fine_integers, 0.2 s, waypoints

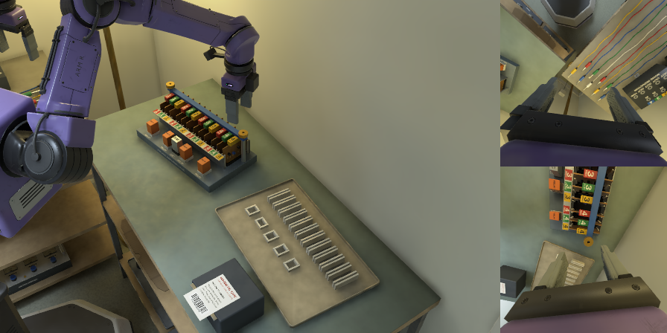R 511 -413 213, 0 0 -100, 100 -4 0, 63. L 443 217 266, 0 0 -100, 0 100 0, 94. Base. Camera -435 -858 1018, 66 29 -69, 40 -91 0
51076,-41335,21256,22631,21782,75,6307,44335,21669,26618,21,-31414,0,9400,0,0,0

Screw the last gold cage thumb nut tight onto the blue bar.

49296,-40705,22843,16943,26499,-54,7007,44323,21660,26618,21,-31419,2,9400,22,2,-3
